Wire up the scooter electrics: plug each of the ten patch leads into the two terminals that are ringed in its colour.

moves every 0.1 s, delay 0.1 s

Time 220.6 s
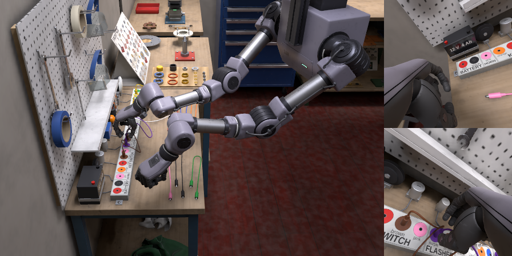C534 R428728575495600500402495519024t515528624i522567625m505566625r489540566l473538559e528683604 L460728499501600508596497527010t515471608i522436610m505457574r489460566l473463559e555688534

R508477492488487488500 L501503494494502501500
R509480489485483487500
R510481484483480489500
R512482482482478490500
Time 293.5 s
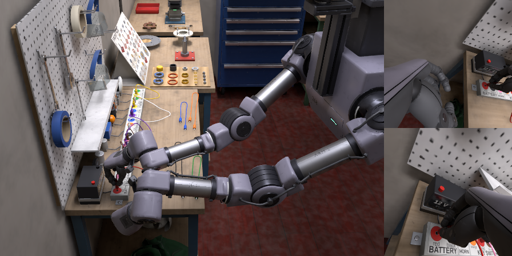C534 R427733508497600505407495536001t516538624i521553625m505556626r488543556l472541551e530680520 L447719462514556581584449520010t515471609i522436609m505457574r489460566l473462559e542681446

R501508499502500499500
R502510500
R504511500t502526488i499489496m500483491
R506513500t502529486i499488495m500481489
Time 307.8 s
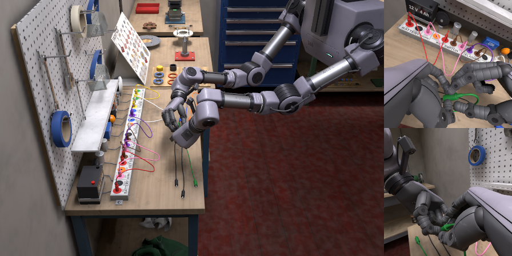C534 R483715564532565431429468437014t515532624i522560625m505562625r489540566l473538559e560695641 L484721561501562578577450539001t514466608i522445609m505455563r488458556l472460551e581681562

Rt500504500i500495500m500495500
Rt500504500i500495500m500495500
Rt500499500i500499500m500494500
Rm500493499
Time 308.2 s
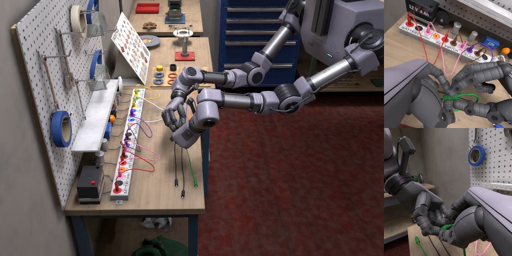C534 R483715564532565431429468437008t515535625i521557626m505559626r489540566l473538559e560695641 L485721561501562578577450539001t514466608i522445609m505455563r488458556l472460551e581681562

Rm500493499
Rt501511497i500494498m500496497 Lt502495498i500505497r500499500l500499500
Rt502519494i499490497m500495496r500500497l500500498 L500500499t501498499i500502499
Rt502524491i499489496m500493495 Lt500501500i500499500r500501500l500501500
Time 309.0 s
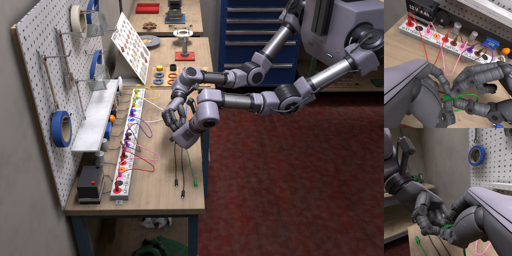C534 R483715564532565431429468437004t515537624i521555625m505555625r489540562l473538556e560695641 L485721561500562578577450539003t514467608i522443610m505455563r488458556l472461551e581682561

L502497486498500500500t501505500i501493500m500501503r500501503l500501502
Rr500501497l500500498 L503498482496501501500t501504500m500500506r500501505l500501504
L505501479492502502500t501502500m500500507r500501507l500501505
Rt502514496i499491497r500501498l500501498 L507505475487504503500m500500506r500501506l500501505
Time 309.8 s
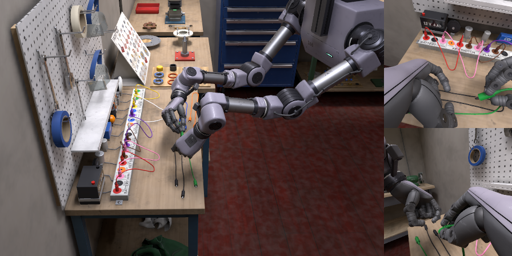C534 R483715564532565431429468437004t515536624i521555626m505555625r488542557l473539552e560695641 L489725542502584555584469545010t515472608i522436610m505457573r489460566l473463559e584686559

Rt502514495r500501499l500501499 L512516470474508504500
L512515471474508504500
L512514473476508503500
L510513476478507502500
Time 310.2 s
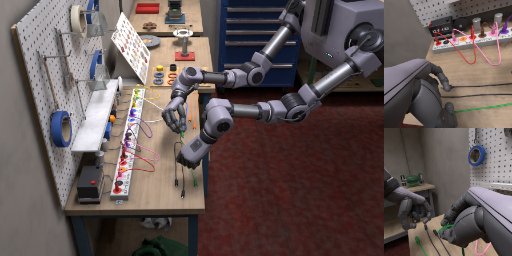C534 R483715564532565431429468437004t515537624i521555626m505555625r488543556l472539551e560695641 L493731530501597526589488543010t515472608i522436610m505457574r489460566l473463559e588691561

L507510482484505501500
L505507488489504501500
hold
L501501498
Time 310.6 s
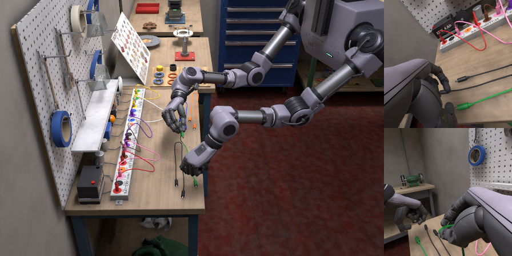C534 R483715564532565431429468437004t515537624i521555626m505555625r488543556l472540551e560695641 L497735521500600501593500537010t515472608i522436610m505457574r489460566l473463559e592695562

hold
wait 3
R500500499
hold
Rm500495498l500501500
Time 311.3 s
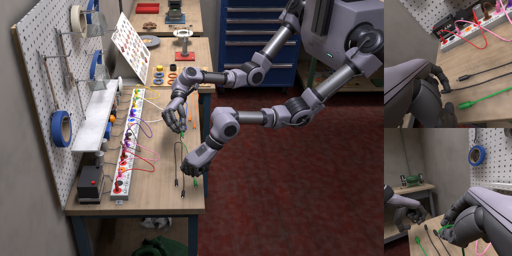C534 R483715563532565431429468437004t515537624i521555626m505555625r488543556l472540551e560695641 L497736520499600500593500536010t515472608i522436610m505457574r489460566l473463559e593696562

hold
hold
L500512500
L500523500
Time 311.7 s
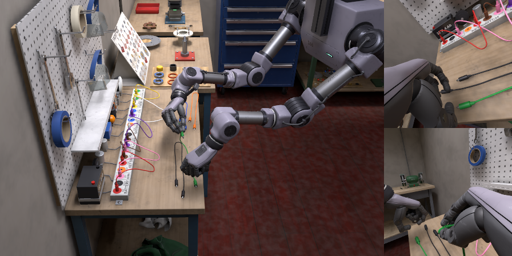C534 R483715563532565431429468437004t515537624i521555626m505556626r488543556l472540551e560695641 L497736520499600500593501536010t515472608i522436610m505457574r489460566l473463559e592696562

L501530501
L500526501499500500500
L500522500
L500515500
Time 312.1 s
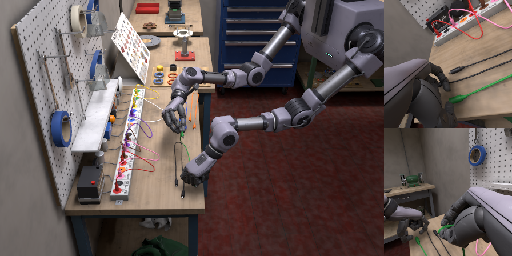C534 R483715563532565431429468437004t515537624i521555626m505556626r488543556l472540551e560695641 L497748521500600500593500536010t515472608i522436610m505457574r489460566l473463559e593696562

L500510499
L500507500
hold
Ri499490496 L500501500
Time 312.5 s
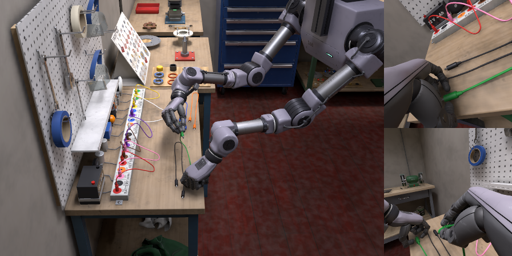C534 R483715563532565431429468437004t515537624i521555626m505556626r488543556l472540551e560695641 L497751520500600499593501537010t515472608i522436609m505457574r489460566l473463559e593696561

L500501500
hold
Lt500498500i500501500
Lt500495500i499504500
L500501499
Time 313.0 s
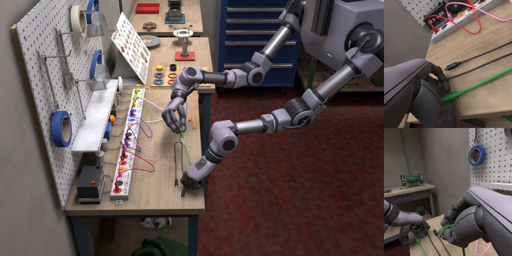C534 R483715563532565431429468437004t515537624i521555626m505556626r488543556l472540551e560695641 L497751520500600499593501537009t515471608i522437609m505457574r489460566l473463559e593696561

Li500504500
Li500504501
Lt500498501i500504501
Li500504501
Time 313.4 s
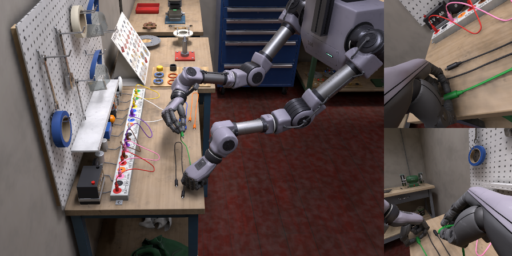C534 R483715563532565431429468437004t515537624i521555626m505556626r488543556l472540551e560695641 L496751520499600499593501537002t515467608i522442610m505457574r489460566l473463559e593696561

Lt500500499i500501499
R500499502 L502501500t501498498i500502497m500500499r500500499l500500499
R498492509505503499500 L502498500t501495497i500505496m500500497r500500497l500500497
R495485519510506499500 L501493500
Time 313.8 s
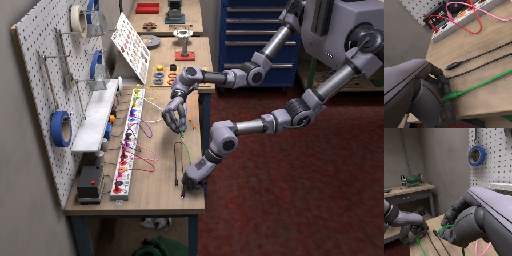C534 R483715564532565431429468437004t515537624i521555626m505556626r488543556l472540551e560695641 L497751520500600499593500537001t516467608i522443609m505457573r489460565l473463559e593696561

R493478527515508499500t503515495i499489496 L500486500501500500500t501494498i500505498m500500497r500500497
R491475533518510499500t503517494i499488495m500494497 L501480500503499499500i500505498m500500497r500500497l500500498
R491475532519510498500t503519493i499487495m500493497 L504469499508496499500m500500497l500500498
R492479528517509498500t503520492i499487494 L507459498512492498500t501494498m500500497r500500497l500500498
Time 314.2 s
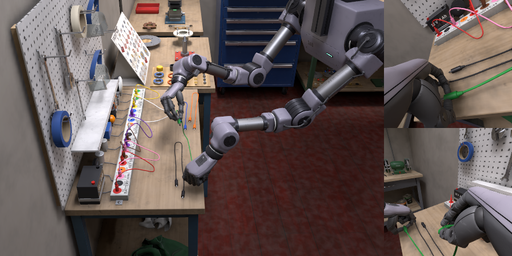C534 R480706576525578443421483442003t515537624i521555626m505556626r488543556l472540551e561696641 L498745520501600503593499538000t515466607i522444609m505457569r489460561l473463556e593696561

R494485521513506499500 L510450497517489497500i500506498m500500497r500499497l500500498
R496491514509504499500m500493497 L513444498521488496500
R498496507t503516494i499488495m500494497 L514444498522488496500m500500497r500499498l500499498
Rt502513496i499489496m500495498 L514448498521488496500
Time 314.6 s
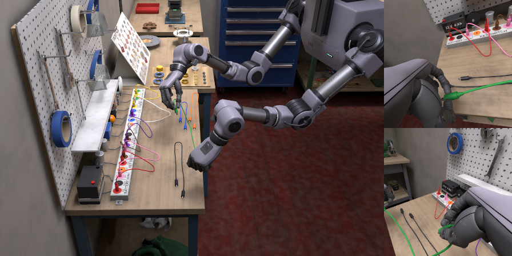C534 R477701584522586454416494447003t515537624i521555625m505556626r488543556l472540551e559694639 L502724520502596527586485549000t515465608i522444609m505457566r488459558l473463554e592694557

Rt502514495i499492497m500493496 L511461499517491497500m500499498r500499498l500499498
L507475500511494498500
L503487500506497498500
L501495500503499499500m500499499r500499499l500499499
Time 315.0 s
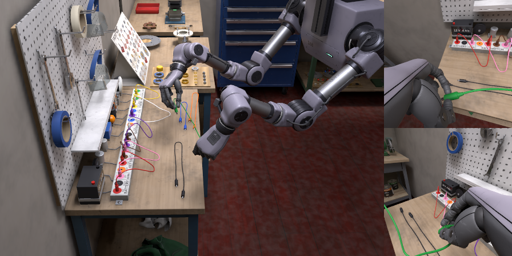C534 R477701585522586455416494447003t515537624i521555626m505555625r488543556l472540551e558693639 L506709521501589546579471554000t515465608i522444609m505456564r488458556l473461552e590691550

hold
hold
hold
hold
B502497498
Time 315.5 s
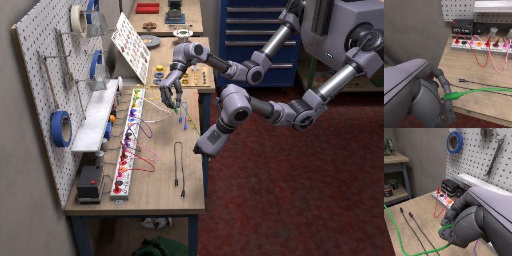C534 R477701585522586455416494447003t515537624i521555626m505555625r488543556l472540551e558693639 L506709521501588547579470554001t515465608i522444609m505455563r488457555l472461551e590690549

B506488492
B512474483
B518461475
B522450468
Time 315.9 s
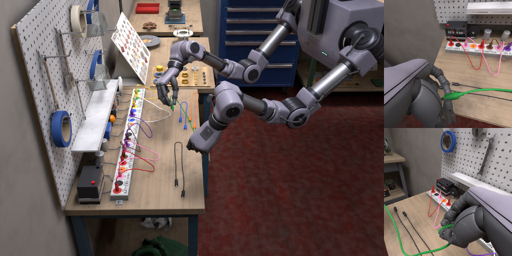C534 R472701594521586454414494449003t515537624i521555626m505555625r488543556l472540551e555693644 L498709529503588547580470552001t515465608i522444609m505455563r488457555l472461551e585690553

B524444464
B525442463
B524447466
B521453470
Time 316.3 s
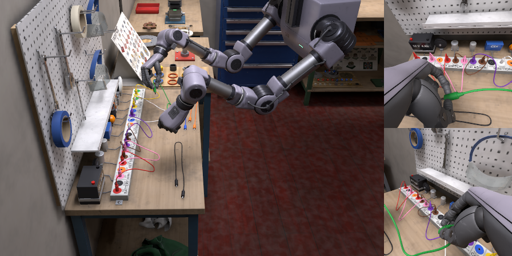C534 R452701630516586452409494458003t515537624i521555626m505555625r488543556l472540551e541693670 L472709563507588547585470543001t515465608i522444609m505455563r488457555l472461551e562690576

B516465477
B510478486
hold
hold
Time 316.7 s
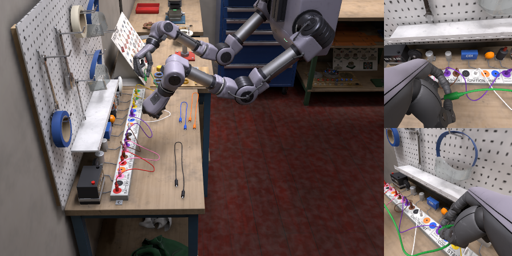C534 R442701652513586451407494463003t515537624i521555626m505555625r488543556l472540551e532693689 L458709584510588546587470538001t515465608i522444609m505455563r488457555l472461551e546690594

hold
hold
hold
hold
